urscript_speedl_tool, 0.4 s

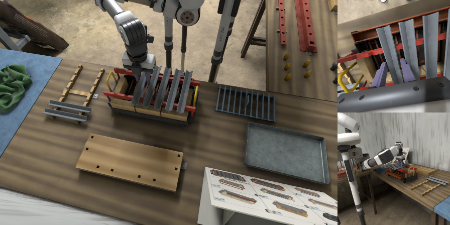R -121 630 497, -1 100 0, 97 1 -23, 33. Base. Camera 770, -2 88 48, 100 3 0

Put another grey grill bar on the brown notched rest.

speedl(in_tool([-0.001, -0.001, 0.013, 0.00, 0.00, 0.00]), a=5)
rq_move(178)
set_base([0.000, 0.000, 0.000])
